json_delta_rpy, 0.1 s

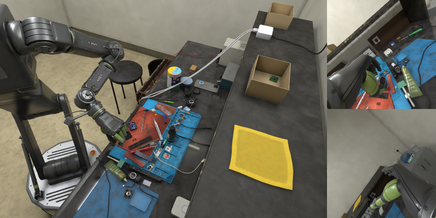R 533 -108 1246, 11 99 0, 99 -11 0, 96, tips 15 -12 123, 21 106 124, 4 106 125, -13 107 122, -28 104 102. L 326 383 882, 31 18 -93, -75 -55 -35, 9, tips 17 -30 107, 18 -65 107, 6 -43 75, -10 -40 66, -21 -39 60. Camera 783 390 1578, -62 25 -74, 34 94 3

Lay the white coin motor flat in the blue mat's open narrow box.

{"left": {"position": {"x": 0.0, "y": 0.6, "z": -2.5}, "rotation": {"roll": -0.2, "pitch": 0.5, "yaw": 0.0}}}
